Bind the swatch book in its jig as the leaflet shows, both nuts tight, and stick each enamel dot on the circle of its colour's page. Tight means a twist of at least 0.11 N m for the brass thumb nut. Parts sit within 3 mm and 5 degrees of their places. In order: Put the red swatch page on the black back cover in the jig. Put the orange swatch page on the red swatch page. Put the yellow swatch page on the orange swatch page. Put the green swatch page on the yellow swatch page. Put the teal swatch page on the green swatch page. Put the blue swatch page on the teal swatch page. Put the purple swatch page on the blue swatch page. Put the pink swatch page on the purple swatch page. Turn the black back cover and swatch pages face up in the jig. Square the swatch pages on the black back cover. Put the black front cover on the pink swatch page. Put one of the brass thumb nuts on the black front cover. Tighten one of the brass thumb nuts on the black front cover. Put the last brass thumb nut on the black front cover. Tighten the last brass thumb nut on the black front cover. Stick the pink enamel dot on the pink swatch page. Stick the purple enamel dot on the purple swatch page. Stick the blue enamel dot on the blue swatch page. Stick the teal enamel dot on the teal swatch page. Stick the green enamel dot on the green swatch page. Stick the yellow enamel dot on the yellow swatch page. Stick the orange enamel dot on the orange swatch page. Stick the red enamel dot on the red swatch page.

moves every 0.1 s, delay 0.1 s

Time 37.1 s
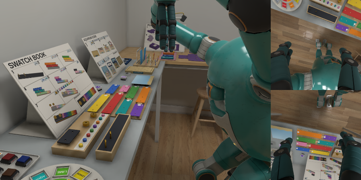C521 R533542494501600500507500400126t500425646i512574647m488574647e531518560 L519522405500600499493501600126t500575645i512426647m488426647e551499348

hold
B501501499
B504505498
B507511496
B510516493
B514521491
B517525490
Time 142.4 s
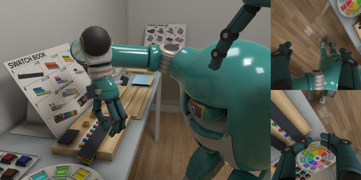C521 R483579380512599494573487433021t500482644i512520645m488520645e454542452 L545523327501600500443500582126t500575645i512426647m488426647e607500304

R485501501496484494500
R485501501496484495500
R485502501496483495500
R485503501496483495500
R485504501495485494500
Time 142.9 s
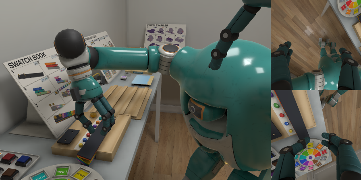C521 R474580381526596493589473464031t500475646i512524646m488523646e453547455 L545523327500600500443500582126t500575645i512426647m488426647e607500304

R486504501495487492500e500506503
R485505502496492488500
R485506502496497485500
R485508502496500483500
R485508502496500482500
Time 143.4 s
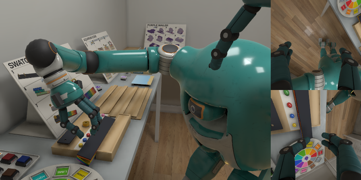C521 R466582381546588491587453484031t500475646i512524646m488523646e453552456 L545523327500600500443500582126t500575645i512426647m488426647e607500304

R486509503496500482500
R486510503496500483500
R487509502496500484500
R489508502497500486500
R494505502498500492500
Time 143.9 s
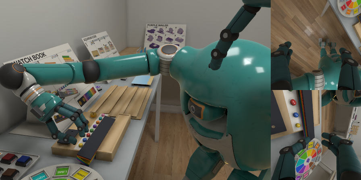C521 R459587382573567486566426488031t500475646i512524646m488523646e454560453 L545523327501600500443500582126t500575645i512426647m488426647e607500304

hold
hold
hold
R500507499
R501514499
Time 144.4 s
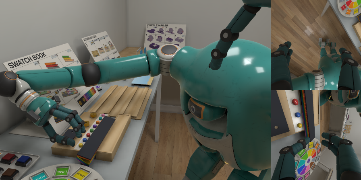C521 R458588383577561485560421489031t500475646i512524646m488523646e455562452 L545523327501600500443500582126t500575645i512426647m488426647e607500304

R502518499
R502517499
R504514498501500500500
R506510498
R507508498
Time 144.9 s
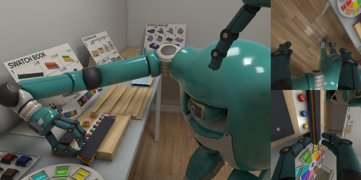C521 R459596382577562485560421488031t500475646i512524646m488523646e456566452 L545523327501600500443500582126t500575645i512426647m488426647e607500304

R507506499
R507504499e499501504
R505503499e499500503
R504503499e500502503
R504503499e500502502
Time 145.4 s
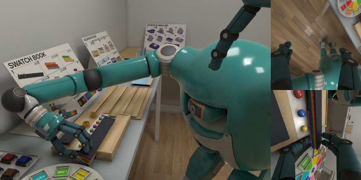C521 R463599382577562486560421488031t500475646i512524646m488523646e456568454 L545523327501600500443500582126t500575645i512426647m488426647e607500304

hold
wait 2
Rt500502499i500499500m500499500
R501500500t500509498i500495499m500494499
Rt500505500i500496500m500496500
R501499500t500501501i500496501m500496501
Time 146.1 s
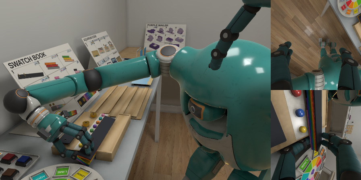C521 R464600381577562486560421488027t500478645i512522646m488522646e456569454 L545523327501600500443500582126t500575645i512426647m488426647e607500304

Rt500497501i500497501m500501501
Rt500508498i500496499m500496499
Rt500517493i500491496m500489496
Rt500522490i500488494m500485494
Rt500517493i500488496m500487495
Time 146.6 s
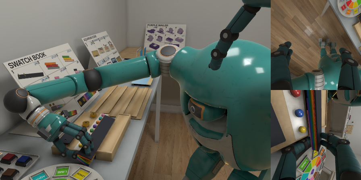C521 R464600381577562485560421488020t500482645i512519646m488519646e456569454 L545523327501600500443500582126t500575645i512426647m488426647e607500304

Rt500516494i500487496m500485495
Rt500515494i500488496m500486495
Rt500523490i500482493m500480492
R500499500t500527486i500478491m500477490
Rt500527486m500476490
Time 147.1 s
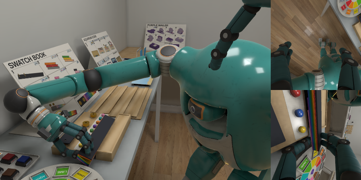C521 R464600381577562485560421488019t500483644i512519646m488519646e456569454 L545523327501600500443500582126t500575645i512426647m488426647e607500304

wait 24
Rm500476489
hold
hold
hold
hold
hold
hold
hold
hold
hold
hold
hold
hold
hold
hold
hold
hold
hold
Rt500526487
hold
hold
hold
hold
hold
hold
hold
hold
R499498500
R499495500
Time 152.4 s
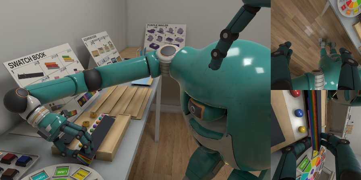C521 R464599381577562485560421488018t500483644i512518646m488518646e456568454 L545523327501600500443500582126t500575645i512426647m488426647e607500304

R499494500
R499494500
R499494500
R499495500
R499497500
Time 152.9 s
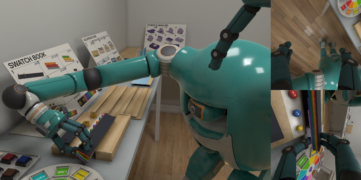C521 R463596381577562485561421488018t500483644i512518646m488518646e455567454 L545523327501600500443500582126t500575645i512426647m488426647e607500304

hold
hold
hold
hold
hold
hold
hold
hold
hold
hold
hold
hold
Ri500478490
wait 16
R500493500500500502500
R501487500501500504500
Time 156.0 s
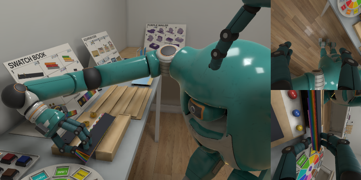C521 R463596381577562485560421488018t500483644i512518646m488518646e455567454 L545523327501600500443500582126t500575645i512426647m488426647e607500304

R502485500502500506500
R503487500502500508500
R503489499503500512500
R504492499504500516500
R505494499504500517500
